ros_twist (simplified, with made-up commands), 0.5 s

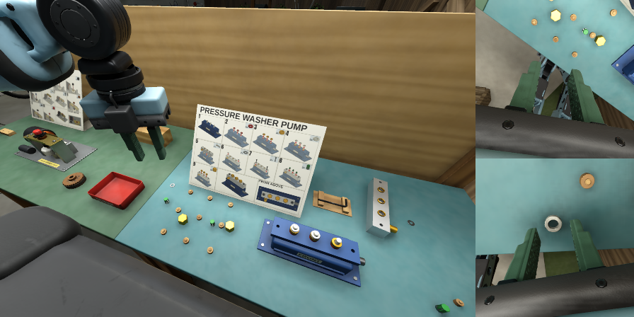R 289 -406 36, 0 0 -100, 17 -99 0, 35. L 348 281 313, 0 -1 -100, 43 -90 0, 32. Base. Camera 156 28 546, 69 25 -68, 34 -94 0

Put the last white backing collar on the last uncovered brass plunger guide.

right_twist: {linear: {x: 0.001, y: 0.003, z: -0.025}, angular: {x: 0.00, y: 0.00, z: 0.00}}
right_gripper: {position: 0.035}
left_twist: {linear: {x: 0.000, y: 0.000, z: 0.000}, angular: {x: 0.00, y: 0.00, z: 0.00}}
left_gripper: {position: 0.032}
cmd_vel: {linear: {x: 0.000, y: 0.000}, angular: {z: 0.000}}
